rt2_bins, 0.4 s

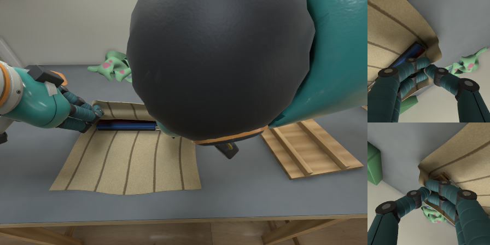R 415 2 63, 67 6 -74, -56 70 -45, 0, tips 0 -7 143, 12 4 145, -12 5 145. L 426 194 66, 66 -2 -75, 54 71 46, 0, tips 0 4 143, 12 -7 145, -12 -8 146. Base. Head 0 45. Camera 190 0 265, 71 0 -71, 0 -100 0

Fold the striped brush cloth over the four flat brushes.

0 122 126 121 125 142 125 255 128 128 128 128 128 128 128 128 128 119 130 119 131 140 129 255 128 128 128 128 128 128 128 128 128 128 128 128 128 128
